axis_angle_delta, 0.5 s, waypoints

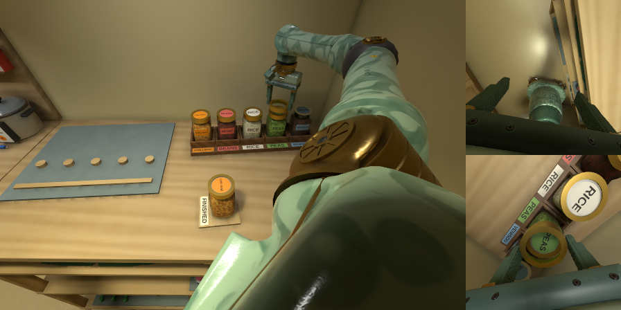R 283 -742 181, -1 0 -100, 100 -3 -1, 73. L 569 149 186, -3 0 -100, 0 -100 0, 110. Base. Head -59 45. Camera 87 -71 581, 36 -61 -70, -86 -51 0

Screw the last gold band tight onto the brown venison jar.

right position: -3.4 -2.7 0.0; rotation: 0.01 0.01 1.00 10.9; gripper: 6.7
left position: 0.1 0.0 0.0
base: 0.0 0.0 0.0
